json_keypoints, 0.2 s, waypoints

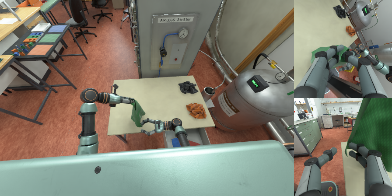R 326 11 922, 6 98 -17, 100 -6 0, 29, tips 0 -24 145, 12 22 147, -12 23 147. L 437 65 1102, 17 -78 -60, -54 -58 61, 0, tips 0 1 145, 12 -5 148, -12 -1 146. Base. Head -4 58. Camera 121 -5 1640, 53 -4 -85, -7 -100 0
{"right": {"points": [318.3, -107.4, 943.2, 301.2, 12.0, 922.2, 350.1, 9.0, 922.2], "thumb": [0.0, -23.7, 145.4], "index": [11.5, 22.3, 146.6], "middle": [-11.5, 22.5, 146.5]}, "left": {"points": [417.3, 158.7, 1174.2, 432.0, 59.0, 1108.4, 442.9, 70.6, 1096.3], "thumb": [0.0, 1.2, 144.5], "index": [11.5, -5.2, 147.7], "middle": [-11.5, -1.0, 146.3]}, "base": [0.0, 0.0, 0.000], "head": [-0.071, 1.012]}

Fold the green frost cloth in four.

{"right": {"points": [317.6, -102.2, 943.4, 300.3, 17.3, 922.4, 349.6, 14.2, 922.4], "thumb": [0.0, -23.8, 145.2], "index": [11.5, 22.5, 146.7], "middle": [-11.5, 22.9, 146.6]}, "left": {"points": [417.4, 159.1, 1174.1, 432.1, 59.3, 1108.3, 442.9, 70.9, 1096.2], "thumb": [0.0, -21.5, 129.8], "index": [11.5, 16.3, 136.5], "middle": [-11.5, 16.8, 136.0]}}
